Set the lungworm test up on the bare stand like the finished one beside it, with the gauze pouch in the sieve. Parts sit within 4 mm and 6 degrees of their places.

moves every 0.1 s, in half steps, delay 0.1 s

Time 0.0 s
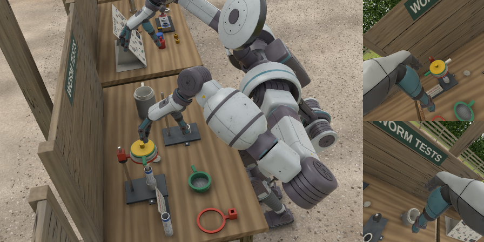C541 R436692595500600500400500492119t521486652i530630654m506630655e470677706 L464712477500600499600500508119t521514652i530370654m506370654e570710414

hold
B496500505
B486500516
B472501532
B459501548
B448500561
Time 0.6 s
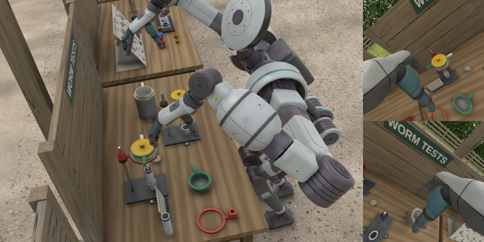C541 R445692584501600500401501484119t521486652i530630654m506630655e471677696 L482713468501600499599499516119t521514652i530370654m506370654e594710414

B441499569
B437499572
B438499571
B443499566
B451499558
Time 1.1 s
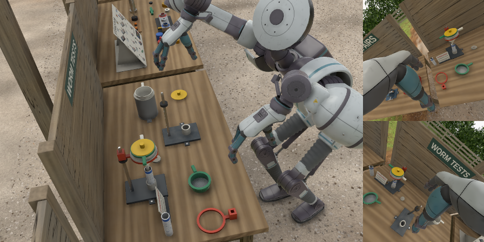C541 R479691555500600500408500462119t521486652i530630654m506630655e476677674 L542712451500600500592500538119t521514652i530370654m506370654e654710422

B462500545
B475500530
B489500514
hold
hold
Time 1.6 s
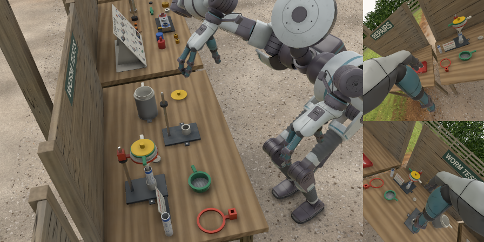C541 R499691545499600500413500451119t521486652i530630654m506630655e482677659 L574712449500600500587501549119t521514652i530370654m506370654e695711436

hold
hold
hold
hold
hold
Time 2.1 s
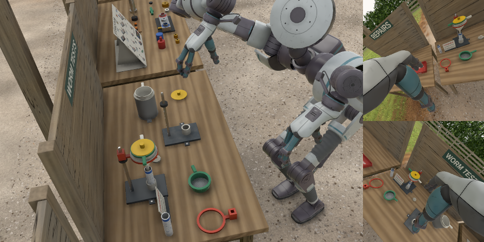C541 R498691544500600500413500451119t521486652i530630654m506630655e482677659 L573712449500600500587500549119t521514652i530370654m506370654e695710436

hold
hold
hold
hold
Ri501500500
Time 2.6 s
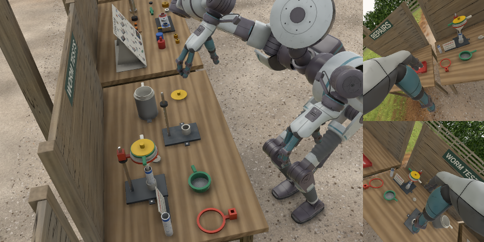C541 R498691544500600500413500451119t521486652i530630654m506630655e482677659 L573712448500600500587500549119t521514652i530370654m506370654e695710436

Ri502500500m502500500
Ri503500500m503500500
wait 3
Ri501500500
hold
R497494494t500503501i501494501m500497500
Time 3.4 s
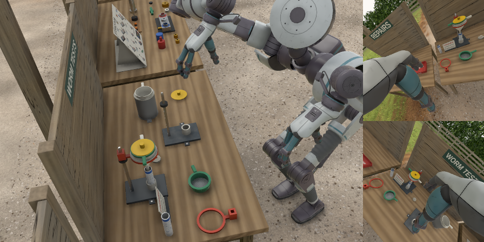C541 R498692544500600500413500451119t521486652i533629654m509630655e482677659 L573712448500600500587500549119t521514652i530370654m506370654e695710436

R493480480500496500500t500506501i500491501m500493500
R484480455500494500500t500509501i500489500m500490500
R473504428500492500500t500510501i500489500m500489500
R465532410500490500500t500511500i500490500m500489500
R463548404500488500500t500511500i500489500m500489500e484520437
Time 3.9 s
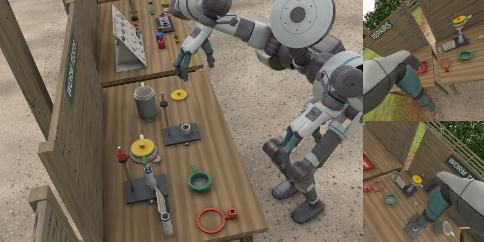C541 R494690533500600500415500447100t522497653i534615654m509619654e481676651 L573712449500600499587500549119t521514652i530370654m506370654e695710436

R464554406499488501500t500511500i500489500m500489500e486520440
R467556412499486501500t500510500i500489500m501489500
R468560413499486501500t500511500i500489500m501489500
R467562412499486501500t500510500i500489500m500489500
R465562410499486501500t500510500i500495500m500489500
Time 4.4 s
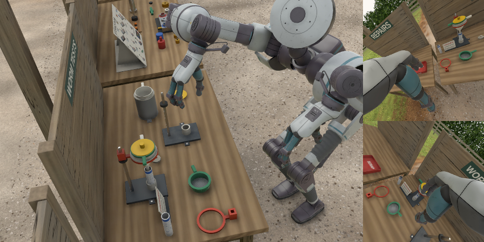C541 R485704510501600501422501437066t522513653i534598655m509602655e477683635 L573712449500600499587500549119t521514652i530370654m506370654e695710436

R465562410499486501500t500509500i500495500m500495500e492534446
R467562412497486500500t500502500i500498500m500495500e495532443
R467560412497486500500t500503500
R467562412499484501500t500500499i500499500m500498500
R467562412497484503500t500508499i500496499m500496499
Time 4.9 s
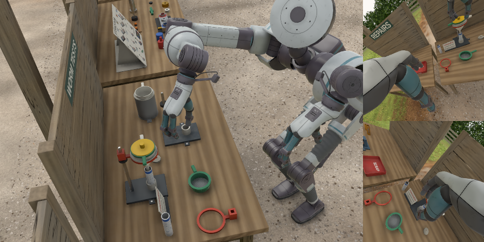C541 R475721484501600501432502427050t522522653i534592655m509592655e475694614 L573712449501600499587500549119t521514652i530370654m506370654e695710436

R467562412497486503500t500502500i500499500m499500500
R467560412499486501500t500503500i500498500m500498500e508534434
R468560410499486501500t500498500i500502500m500502500e512534433
R468560410499486501500e515538430
R467562412499486501500i500502500e518542427
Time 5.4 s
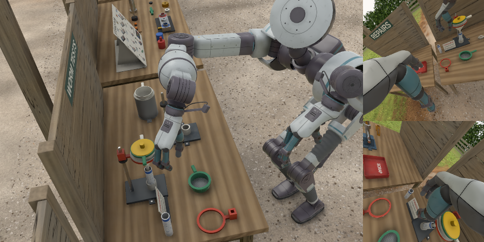C541 R467737461500600502442502418046t522525653i534591654m509592654e478703595 L573712448501600499587500549119t521514652i530370654m506370654e695710436

R465562413497486500500e522540426
R465562413496488501500e527540422
R469564415497488503500e533542422
R476574428497488503500e529544431
R480578451497490503500
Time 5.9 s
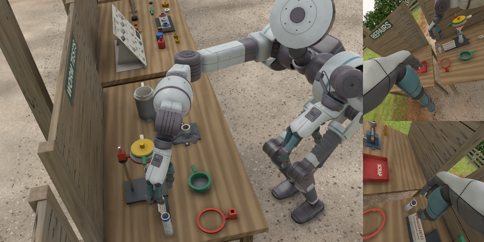C541 R459754439501600501452501412048t522524653i534592654m509592654e486714575 L573712448501600499587500549119t521514652i530370654m506370654e695710436

R487574477499492501500
R495566494499494501500
R499546499499496501500
R500524500
hold
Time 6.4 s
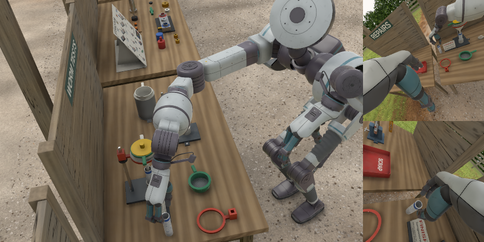C541 R457768436500600501457501410048t522524653i534592654m509592654e487722572 L573712449500600500587500549119t521514652i530370654m506370654e695710436

hold
hold
R503520500
R504542499t500501500i500499500m500499500e499516501
R504552499i500500501m500500501
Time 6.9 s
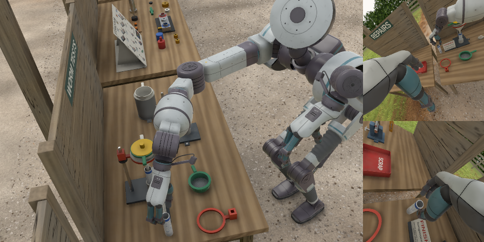C541 R458770436500600500457500410048t522524653i534592654m509592654e486723573 L573712449500600500587500549119t521514652i530370654m506370654e695710436

R500544500t500505500i500498500m500498500
R500528500t500502500i500498500m500498500
Rt500504500i500497499
R500498500t500499500i500499500
Rt500502500i500499500m500499500
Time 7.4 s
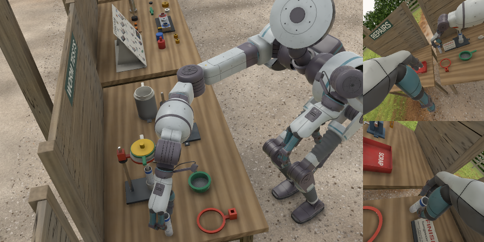C541 R458778436500600500457500410042t522528653i534589654m509590654e486727573 L573712448500600500587500549119t521514652i530370654m506370654e695710436

Rt500506499i500497500m500497499
Rt500501500i500498500m500497500
Rt500502500i500496500m500496500
Rt500501501i500496500m500496501
Ri500496500m500496500
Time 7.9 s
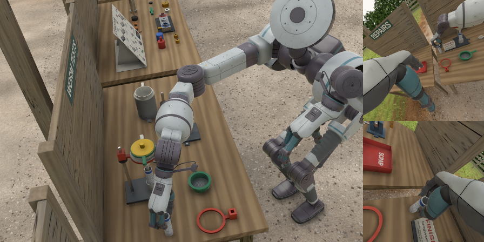C541 R458778436500600500457500410036t522530653i534586654m509586654e486727573 L573712448500600500587500549119t521514652i530370654m506370654e695710436

Rt500503500i500496500m500495500
Rt500504500i500496500m500495500
Rt499504500i500496500m500495500
Ri500496500m500495500
Rt499500500i500496500m500495500
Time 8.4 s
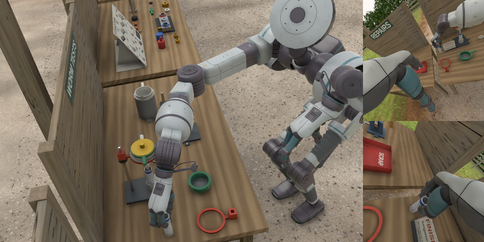C541 R458778436500600500457500410025t522535653i534580654m509580655e486727573 L573712448500600500587500549119t521514652i530370654m506370654e695710436

Rt500499500i500495500m500501500
Rt500504499i500499500m500499499
Rt501510498i499499499m500497498
Rt501513497i499498499m500495498
Rt501509498m500496499
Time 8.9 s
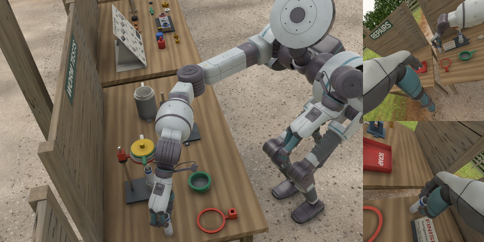C541 R458778436500600500457500410023t521536653i534579655m509578654e486727573 L573712448500600500587500549119t521514652i530370654m506370654e695710436

Rt501509498i500495499m500495499
hold
Rm500495498
hold
hold
R500484500
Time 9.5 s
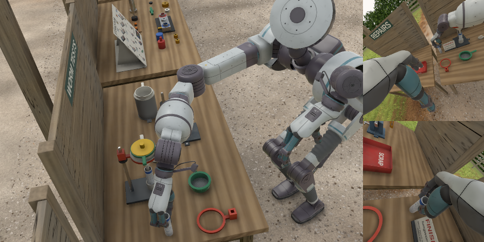C541 R458778436500600500457500410022t522536653i534578655m509578654e486727573 L573712448500600500587500549119t521514652i530370654m506370654e695710436

R500468500
R500456500
R500460500
R500474500
hold
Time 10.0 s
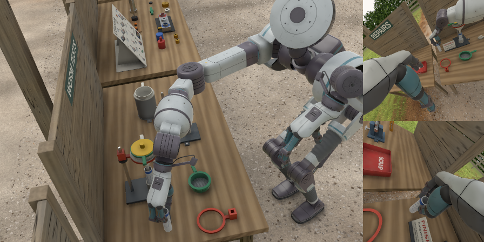C541 R458769436500600500457500410022t522536653i534578655m509578654e486724573 L573712448500600500587500549119t521514652i530370654m506370654e695710436

R500500500
hold
R500494500
R500466500e501476499
R500434500e504460499
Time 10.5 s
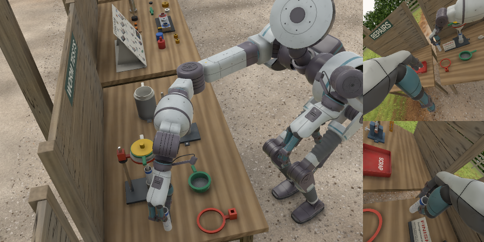C541 R458767436500600500457500410022t522536653i534578655m509578654e487722572 L573712448500600500587500549119t521514652i530370654m506370654e695710436

R501404499t501510498i499495498e509448495
R503394500500498500500e510446491
R504394504e509444495
R505406514500496500500e502452509
R519430542500496500500
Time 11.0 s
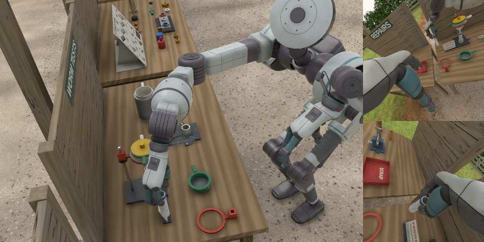C541 R459741437500600500458500409021t522536653i534578654m509578654e488708572 L573712448500600500587500549119t521514652i530370654m506370654e695710436

R530456572500496500500
R537482596500496500500
R541498603500494497500t501512497m499494498e452500608
R544510606500494497500t501513497i499494499
R544514606501494499500
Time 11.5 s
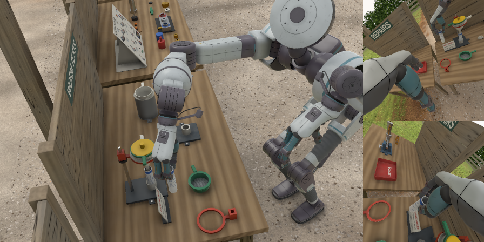C541 R468736460499600499462499407021t522536653i534578654m509577654e477706597 L573712449500600500587500549119t521514652i530370654m506370654e695711436

R540514607503494497500t501514496i498493498m500493497
R538514608502494496500e476512602
R534516609502494496500e480514607
R529516611503494497500e486512607
R525516612503494497500e490518606
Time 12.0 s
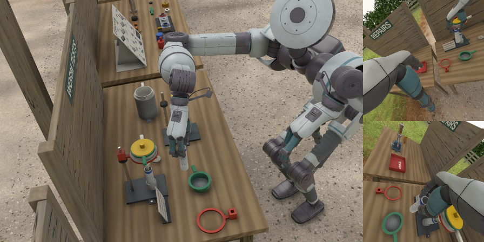C541 R477739485499600499466499406021t522537653i533578654m509577654e471709619 L573712448500600500587500549119t521514652i530370654m506370654e695711436

R522514612500494497500e495518609
R516518614502494496500e501518612
R509514612501492499500
R505514614501492499500
R501516615503494497500
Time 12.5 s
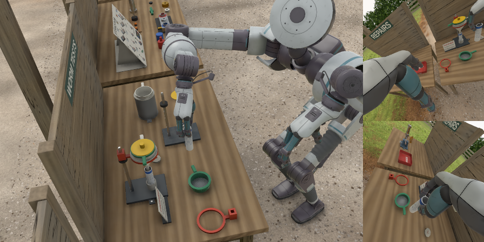C541 R482743517499600499473499404021t522537653i533578654m509577654e471715654 L573712448500600500587500549119t521514652i530370654m506370654e695711436

R492516614503494497500e525516615
R488516613500494497500e532514614
R484518614500494497500e539518615
R481520614501494499500e544520609
R481526611501494499500e551518610
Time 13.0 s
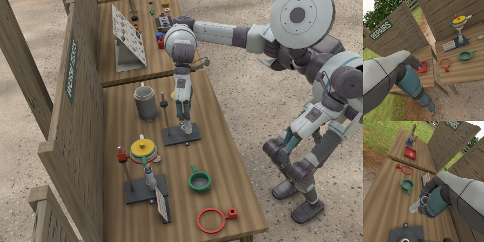C541 R479746544500600499477499403021t522537653i533578654m509577654e478719678 L573712448500600500587500549119t521514652i530370654m506370654e695711436

R483538607e555522606
R483552598501496499500e557522597
R484564584501496499500
R491566556501496499500
R494556527
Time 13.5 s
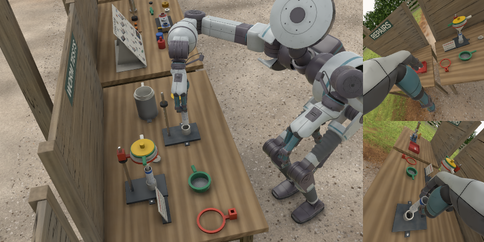C541 R475760570500600499481499402021t522537653i533578654m509577654e494725707 L573712449500600500587500549119t521514652i530370654m506370654e695710436

R498532507501498499500
R499512501
hold
hold
hold
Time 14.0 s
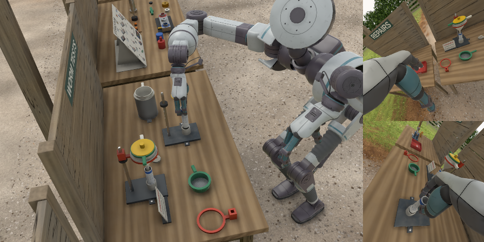C541 R475764571501600499482500402021t522537653i533578654m509577654e495727708 L573712448500600500587500549119t521514652i530370654m506370654e695710436

R499504499501500501500
R499508499
R499510499
R500510500
R500510500
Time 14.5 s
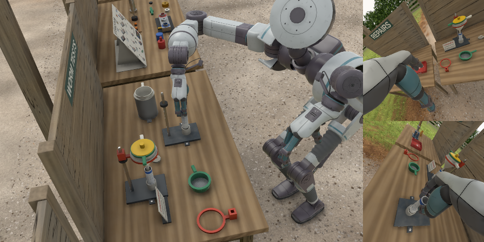C541 R474766571500600500482500402021t522537653i533578654m509577654e495727708 L573712448500600500587500549119t521514652i530370654m506370654e695710436

R500512500
R500512500
R500512500t500513497i499493498m500494498
R500510500
R500510500
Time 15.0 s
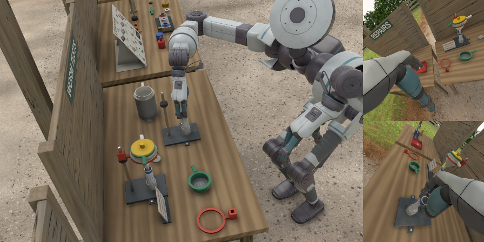C541 R474769571500600500482500402021t521536653i533578654m509577654e495728708 L573712448500600500587500549119t521514652i530370654m506370654e695710436

R500510500
R500512500
R500512500
R500510500
R500510500
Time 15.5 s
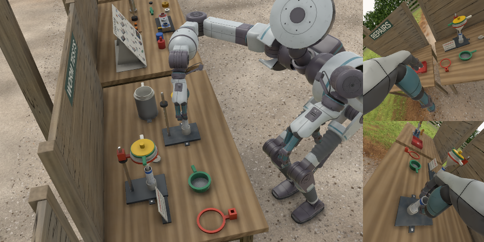C541 R474772571501600500482500402021t521536653i533578654m509577654e495729708 L573712448500600500587500549119t521514652i530370654m506370654e695710436

R500510500
R500512500
R500510500
R501510501
R501510501
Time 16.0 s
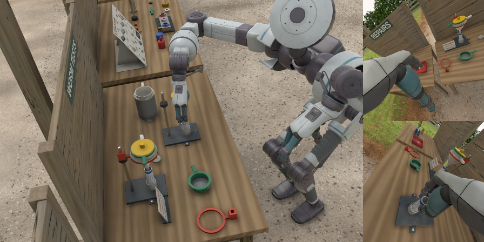C541 R474775571500600500482500402021t521536653i533578654m509577654e495730708 L573712448500600500587500549119t521514652i530370654m506370654e695710436

hold
R500500500
hold
R499500499
hold
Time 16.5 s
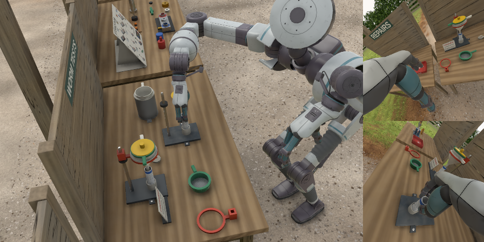C541 R474775571500600500482500402021t521536653i533578654m509577654e495730709 L573712448500600500587500549119t521514652i530370654m506370654e695710436

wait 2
Rt501507498i500496499m500497499
Rt500499500i500499500m500499500
Ri500501500m500501500
hold
Rt500500499i500502500m500502500
Rt500499500
Rt500495500i500505500m500506500
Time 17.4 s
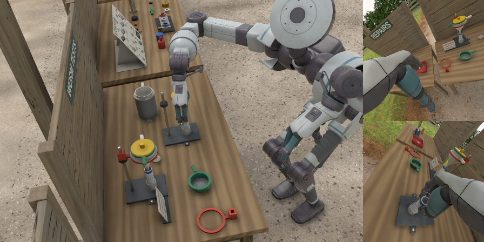C541 R474775571500600500482500402025t521534653i534580654m509579654e495730708 L573712448500600500587500549119t521514652i530370654m506370654e695710436

Rt500495500i500506500m500507500
Rt501497500i500505500
hold
hold
hold
R500468500
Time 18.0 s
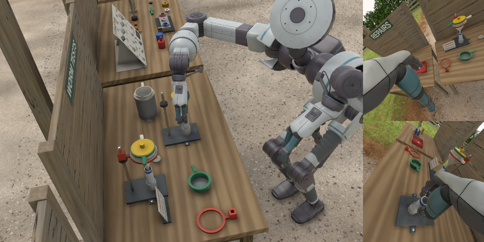C541 R474775571500600500482500402036t521530653i534586655m509586654e495730708 L573712448500600500587500549119t521514652i530370654m506370654e695710436

R503438495500496500500t500498500i500502500m500502500
R517428471500484500500t500496500i500504500m500503500
R534440445500472500500m500503500
R547462420500466500500e448490423
R555480408500462500500
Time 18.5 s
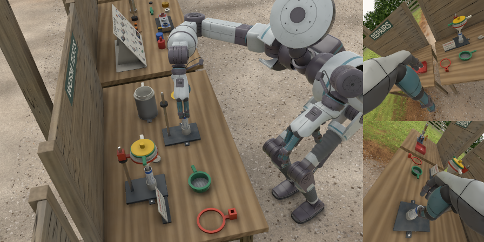C541 R478762565500600500493500400041t521527653i534589655m509589654e491728702 L573712449500600499587500549119t521514652i530370654m506370654e695710436

R556496407500460500500
R555502408500460500500
R553506412500460500500e456508394
R551508414500460500500e462506392
R547508415500462500500e468508392
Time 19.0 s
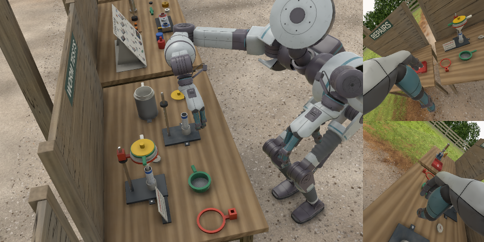C541 R493760540500600500532500405043t521526653i534590655m509590654e475729670 L573712449501600499587500549119t521514652i530370654m506370654e695710436

R544510415499462499500e473512389
R540508416499460499500e479514390
R537508416500460500500e484514386
R534508413499460501500e489512383
R533508414500460500500e495512381
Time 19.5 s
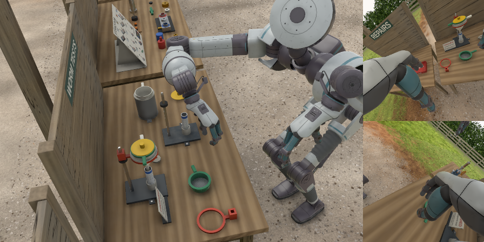C541 R504762517500600500563500422043t521526653i534590655m509590654e470732640 L573712449501600499587500549119t521514652i530370654m506370654e695710436

R529506412500462500500e502510380
R528508411500462500500e509508379
R525508411499460501500e517508378
R523510409499460501500e522504378
R519510408500462500500e530500374
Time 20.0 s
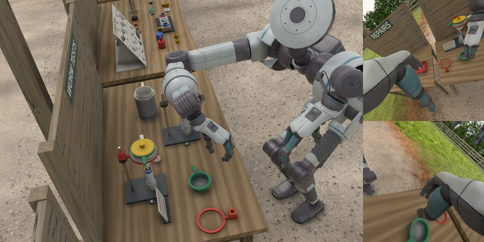C541 R511764496500600500585500447043t521526653i534590655m509590654e471734614 L573712448501600499587500549119t521514652i530370654m506370654e695710436

R518508406500462500500e538496372
R518510403499460501500e547494372
R518516403499460501500e557494369
R517528402500460503500e568496369
R517540405500462503500e573480375
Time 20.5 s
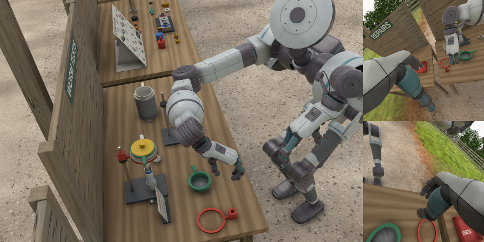C541 R516768469501600500599499484043t521526653i534590655m509590654e486734574 L573712448501600499587500549119t521514652i530370654m506370654e695709436

R516562413500462503500e577466385
R510574427499464501500e578474398
R505572455497470503500e559500428
R500560479498480504500e538516461
R497534494500490503500
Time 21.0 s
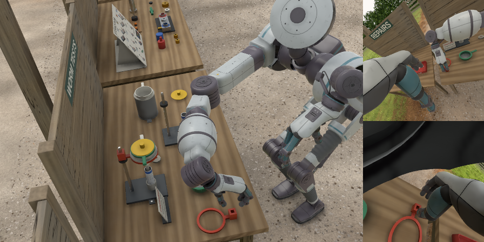C541 R520783451502600500599498514043t521526653i534590655m509590654e502731552 L573712448501600499587500549119t521514652i530370654m506370654e695710436

R497512500
R500502500499500501500
hold
R500504500
R499520501
